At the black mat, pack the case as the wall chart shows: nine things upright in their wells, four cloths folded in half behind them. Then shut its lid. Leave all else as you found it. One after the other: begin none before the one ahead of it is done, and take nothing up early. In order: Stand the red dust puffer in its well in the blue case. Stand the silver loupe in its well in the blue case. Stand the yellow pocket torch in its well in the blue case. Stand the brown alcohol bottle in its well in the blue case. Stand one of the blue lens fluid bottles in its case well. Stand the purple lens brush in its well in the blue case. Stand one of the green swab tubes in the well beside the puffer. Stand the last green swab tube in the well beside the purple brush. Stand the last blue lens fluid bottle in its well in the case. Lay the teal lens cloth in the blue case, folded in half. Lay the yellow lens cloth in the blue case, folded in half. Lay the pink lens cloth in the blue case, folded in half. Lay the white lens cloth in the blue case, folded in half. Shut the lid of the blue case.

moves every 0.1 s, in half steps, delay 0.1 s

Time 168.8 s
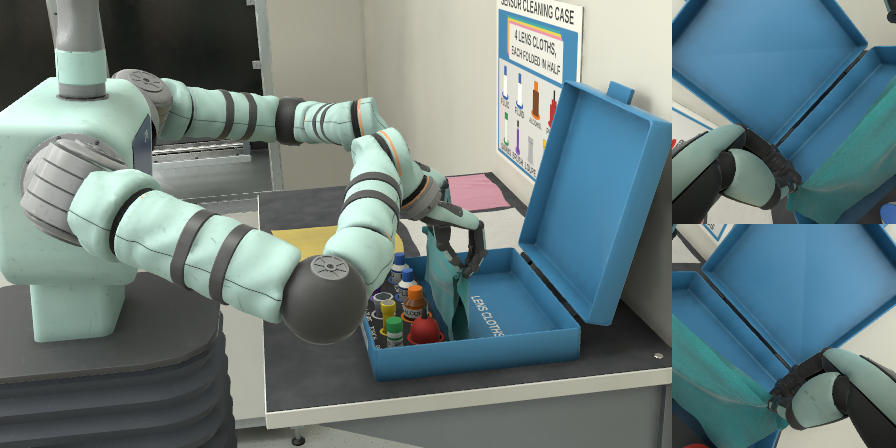C520 R537614508506600501599494510000t516540602i519548606m507545605e491587435 L532614556506600501401506489000t511461602i518460603m507456604e473582620

R515518503 L514516501
R514516501500500496500 L515516503500500496500
R514516501501500495500 L515516503500500496500
R514516501 L514516501500500496500
R514516501500500496500 L514516501501500495500
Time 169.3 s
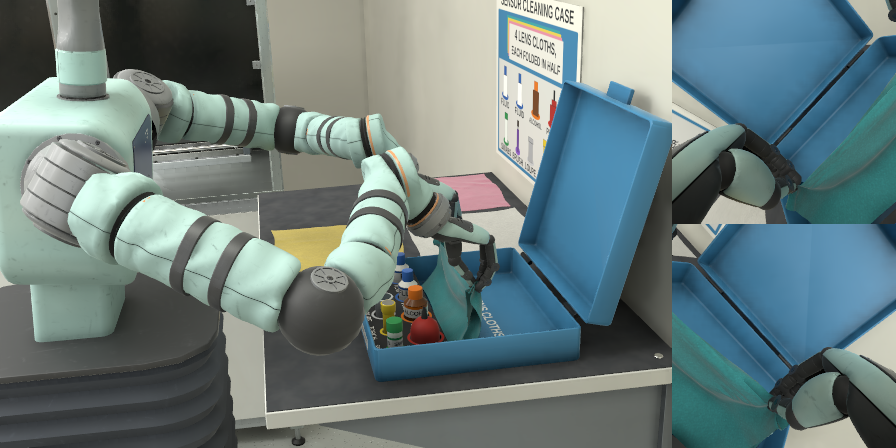C520 R542620509510600501599490510000t516540602i519548606m507545605e490591436 L537620556509600501401509489000t511461602i518460603m507456604e472586619

R515516503501500495500 L515516503501500495500
R515516503501500495500 L515516503500500496500
R516516500 L515516503500500496500
R514514501500500496500 L517516502501500495500
R515514503501500495500 L517514502
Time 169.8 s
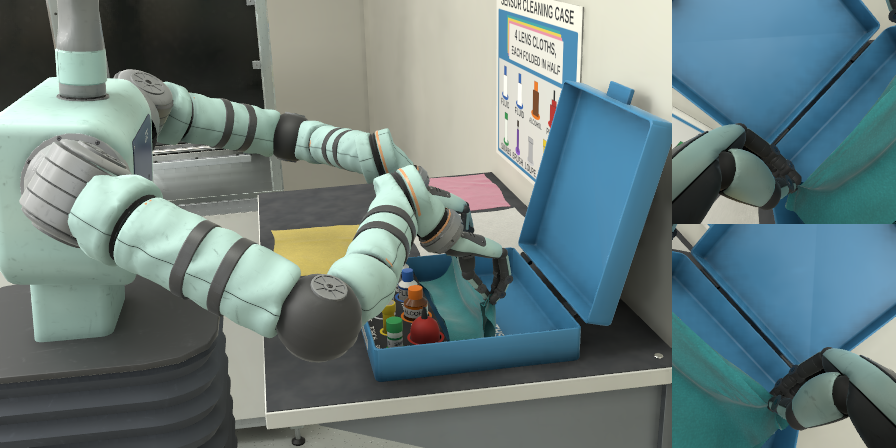C520 R547625509513599501599487510000t516540602i519548606m507545605e489593437 L542625557513599501401513489000t511462602i518460603m507456604e472589617

R517514502501500495500 L514514501500500496500
R517516502500500496500 L514516501500500493500
R515516503500500496500 L515516503
R515514503501500495500 L515516503501500495500
R514514501501500495500 L515514503500500493500
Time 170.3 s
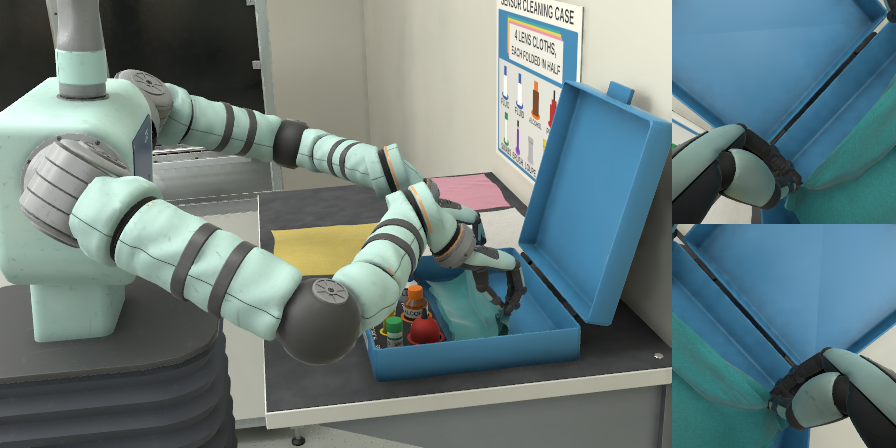C520 R552630510517599501598483511000t516540602i519548606m507545605e489595439 L547630557517599502402517490000t511461602i518460603m507456604e472591615

R514516501500500493500 L517514502500500493500
R517516502500500493500 L517516502
R517514502501500495500 L515514503501500495500
R515514503501500495500 L515514503500500493500
R515514503501500495500 L517514502500500493500
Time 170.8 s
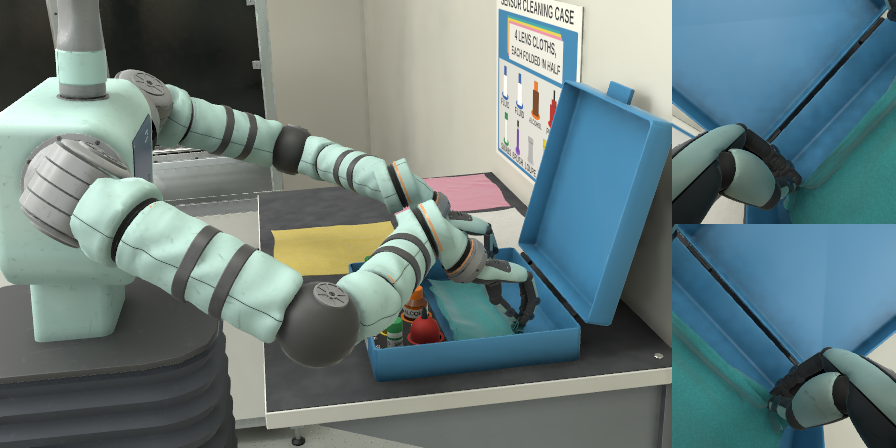C520 R558635510522598502597478510000t516540602i519548606m507545605e488597441 L552635558522598503403522490000t511461602i518461603m507456604e473593613

R514514501501500495500 L515514503500500493500
R514512501501500495500 L513512502
R510508501500500496500 L510508501500500496500
R507506500500500496500 L507506500
R504502500 L504504500
